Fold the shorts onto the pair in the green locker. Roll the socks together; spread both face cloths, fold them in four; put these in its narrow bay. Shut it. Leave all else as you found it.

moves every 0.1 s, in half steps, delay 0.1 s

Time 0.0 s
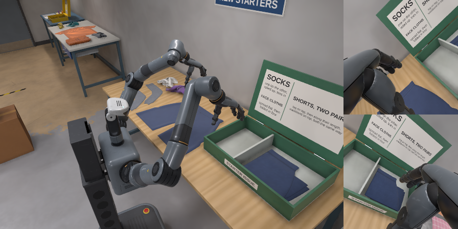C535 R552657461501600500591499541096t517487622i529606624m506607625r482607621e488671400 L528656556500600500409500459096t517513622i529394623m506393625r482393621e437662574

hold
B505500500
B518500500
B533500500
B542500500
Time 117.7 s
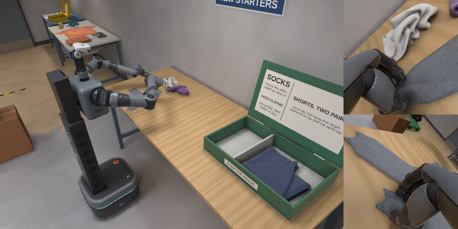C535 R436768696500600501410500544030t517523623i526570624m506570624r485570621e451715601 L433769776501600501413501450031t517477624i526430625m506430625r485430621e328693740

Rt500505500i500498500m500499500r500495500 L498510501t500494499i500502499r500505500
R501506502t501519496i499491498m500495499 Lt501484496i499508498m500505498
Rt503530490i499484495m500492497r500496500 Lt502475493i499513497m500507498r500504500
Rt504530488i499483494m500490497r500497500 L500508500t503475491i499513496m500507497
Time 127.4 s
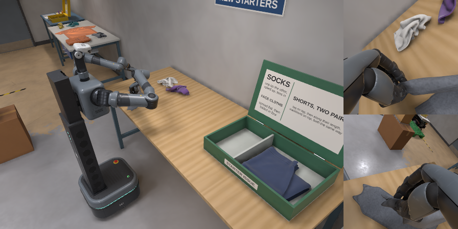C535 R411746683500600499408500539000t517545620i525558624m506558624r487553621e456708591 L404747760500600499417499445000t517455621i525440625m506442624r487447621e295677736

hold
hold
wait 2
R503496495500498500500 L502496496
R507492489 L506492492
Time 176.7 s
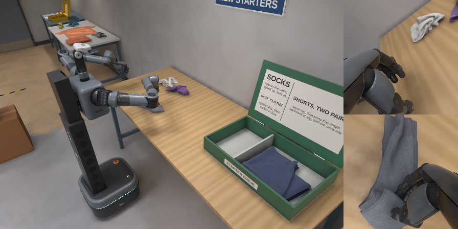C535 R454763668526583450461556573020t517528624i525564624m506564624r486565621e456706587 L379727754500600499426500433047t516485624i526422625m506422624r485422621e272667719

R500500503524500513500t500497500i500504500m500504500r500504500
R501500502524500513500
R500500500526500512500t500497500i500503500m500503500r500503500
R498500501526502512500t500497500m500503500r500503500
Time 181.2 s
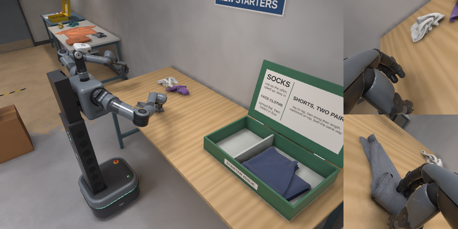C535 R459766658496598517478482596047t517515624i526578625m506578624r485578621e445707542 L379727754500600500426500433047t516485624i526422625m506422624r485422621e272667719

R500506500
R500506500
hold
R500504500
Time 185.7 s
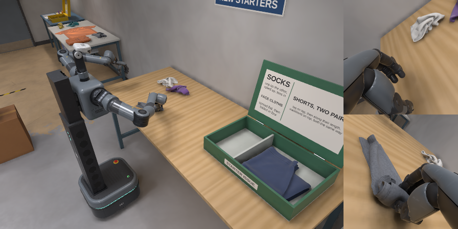C535 R459766658496598518478481596005t517543620i525564624m506565624r486559621e445708543 L379727754500600500426500433047t516485624i526422625m506422624r485422621e272667719

R500496500482500497500r500498500
R500490503475498495500i498476490
R501486504472498495500
R500484506474498494500
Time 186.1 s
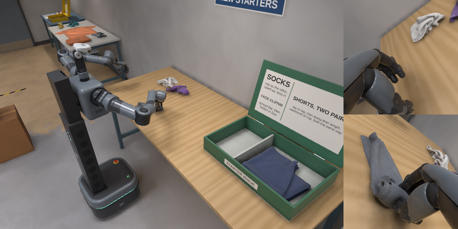C535 R459764658499600503477497597005t518542620i525564624m506564624r486558621e448707547 L379727754500600500426500433047t516485624i526422625m506422624r485422621e272667719

R497482505474498494500t505529484i498476490
R497480505474496494500
R496480508476492494500m500487495
R495480510478488492500t505530483m500487495
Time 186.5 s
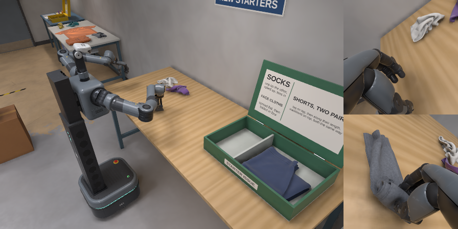C535 R459761659504599484475516595005t518541621i525563624m506563624r486558621e452706556 L379727754500600500426500433047t516485624i526422625m506422624r485422621e272667719

R493480511479486494500
R492480512479486494500i498476490m500487495
R490482513478486492500
R490484513479486491500
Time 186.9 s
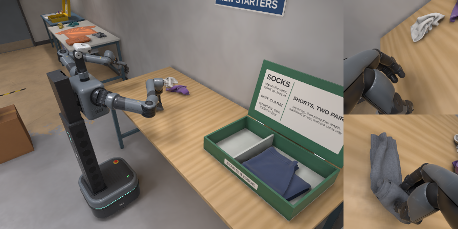C535 R457756661511595470467532589005t518541621i525563624m506563624r486558621e455705566 L379727754500600500426500433047t516485624i526422625m506422624r485422621e272667719

R489490515481486493500t505531483r500499500
R490494513481484493500
R489498512482482491500
R489498512484482490500t504532482
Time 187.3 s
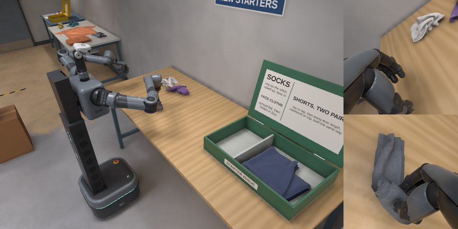C535 R456755663521589459459546579005t518540621i525563624m506562624r487557621e457704576 L379727754500600500426500433047t516485624i526422625m506422624r485422621e272667719

R489500512484482490500
R489500512484482490500i498476490
R488500513485480489500
R488500513485480489500m500487495
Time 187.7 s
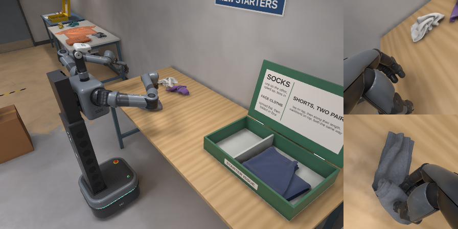C535 R454754666534581453453558567005t518540621i525562624m506562624r487557621e457703585 L379727754500600500426500433047t516485624i526422625m506422624r485422621e272667719

R488502513484482490500r500499499
R488500513485482492500t504533482
R486502512487480490500
R486504512489478491500i498476490r500499500
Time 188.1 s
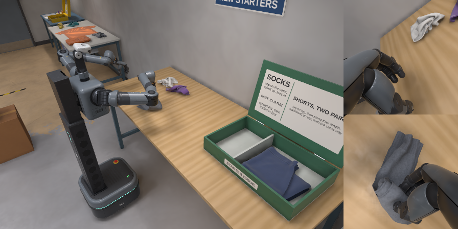C535 R452755668546573450450568553005t518540622i525562624m506561624r487556621e456703594 L379727755500600500426500433047t516485624i526422625m506422624r485422621e272667719

R486506512491478489500t504534481
R486510512492478491500i498475490
R486512512492476491500m500487495r500499500
R488514513492476491500
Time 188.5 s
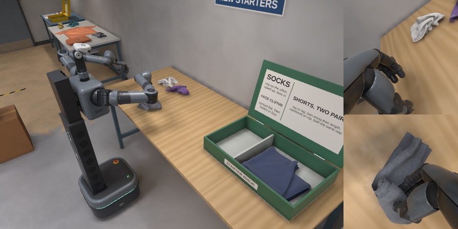C535 R449756671559566454447575540005t519540622i525562625m506561624r487556621e455703600 L379727754500600500426500433047t516485624i526422625m506422624r485422621e272667719

R486514514491478489500i498475489r500499500
R486518514491482489500t504535480m500487494r500499500
R486522514494488490500
R489520512495494491500
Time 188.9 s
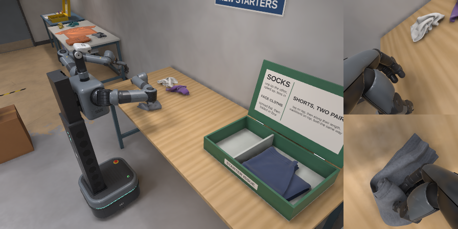C535 R447760674570559459449581529005t519540622i525562625m506560625r487555621e453704606 L379727754500600500426500433047t516485624i526422625m506422624r485422621e272667719

R494510505
hold
hold
hold
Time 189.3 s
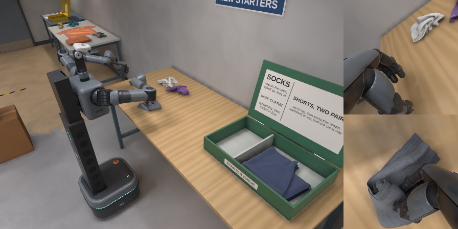C535 R446761675571557459450582527005t519540622i525562625m506560625r487555621e452704607 L379727754500600500426500433047t516485624i526422625m506422624r485422621e272667719

Rm500487494
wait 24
R495500497
R491500492500502500500
R488500489
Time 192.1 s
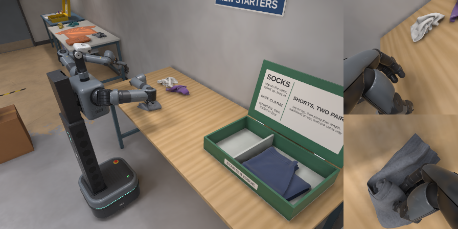C535 R445761674571557459450582527005t519540622i525562625m506560625r487555621e452705607 L379727754500600499426500433047t516485624i526422625m506422624r485422621e272667719

R488500489503502500500
R488500489503504500500
R489500491
R492500494
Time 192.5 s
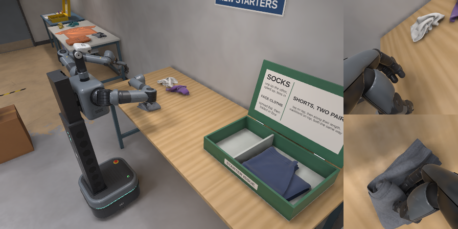C535 R443761672570558458451582530005t519540622i525562625m506560625r487555621e453705605 L379727754500600499426500433047t516485624i526422625m506422624r485422621e272667719

R497500497
hold
hold
R497500500504500507500
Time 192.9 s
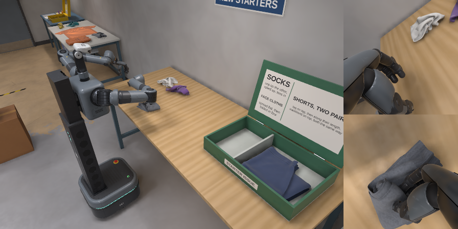C535 R442761672570558458451582530005t519540622i525562625m506560625r487555621e453705605 L379727754500600499426500433047t516485624i526422625m506422624r485422621e272667719

R494500502509500514500t503532483i498476491m500488495
R494500502511500517500t502524489i498481493m500490496r500501500e508496478
R494500502510502518500t499507497i499491497m500497498r500505500
R494502502510500518500t498493501i500500499m500501500r499507500
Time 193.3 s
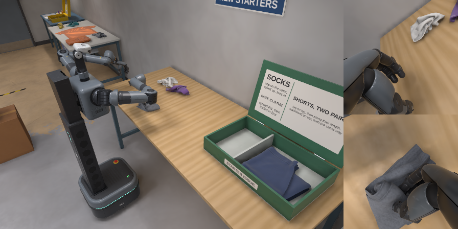C535 R441762672563568462442573536006t519539622i525562625m506561625r487556621e454705601 L379727754500600499426500433047t516485624i526422625m506422624r485422621e272667719

R494502500510500518500t498493501i500499499
R496500501511500519500t498491501i500503500m500504500r499506500
R497498503514500522500t499494501i500502500m500503500r500503500
R498498501515500524500t499492500i500505500m500504500r500504500
